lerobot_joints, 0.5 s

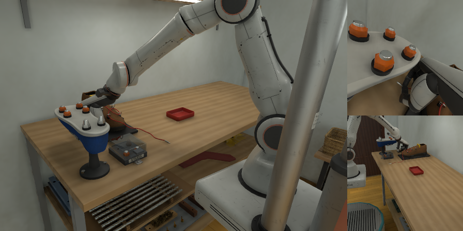R joints -31 20 109 22 18 -26, 573 384 18, -7 12 -99, 84 54 1, 0, tips 25 56 155, 27 74 157, 9 63 94, -14 59 84, -31 57 76. Torso joints 390. Base. Camera -253 597 445, 75 -55 -37, -58 -82 4
{"j1.pos": -31.5, "j2.pos": 20.0, "j3.pos": 108.6, "j4.pos": 22.3, "j5.pos": 17.8, "j6.pos": -26.5, "grip.pos": 0, "thumb_x.pos": 24.5, "thumb_y.pos": 56.1, "thumb_z.pos": 155.3, "index_x.pos": 26.8, "index_y.pos": 74.5, "index_z.pos": 157.5, "middle_x.pos": 9.1, "middle_y.pos": 62.8, "middle_z.pos": 94.4, "ring_x.pos": -14.0, "ring_y.pos": 58.8, "ring_z.pos": 84.1, "little_x.pos": -30.5, "little_y.pos": 57.5, "little_z.pos": 76.1, "t1.pos": 389.6, "forward.pos": 0.0, "left.pos": 0.0, "turn_left.pos": 0.0}

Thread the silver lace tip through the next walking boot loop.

{"j1.pos": -31.4, "j2.pos": 19.5, "j3.pos": 107.8, "j4.pos": 20.0, "j5.pos": 19.4, "j6.pos": -25.0, "grip.pos": 0, "thumb_x.pos": 25.1, "thumb_y.pos": 59.8, "thumb_z.pos": 153.4, "index_x.pos": 26.8, "index_y.pos": 69.5, "index_z.pos": 154.5, "middle_x.pos": 9.1, "middle_y.pos": 62.8, "middle_z.pos": 93.4, "ring_x.pos": -14.9, "ring_y.pos": 59.9, "ring_z.pos": 83.2, "little_x.pos": -30.5, "little_y.pos": 58.5, "little_z.pos": 75.1, "t1.pos": 389.5, "forward.pos": 0.0, "left.pos": 0.2, "turn_left.pos": 0.0}
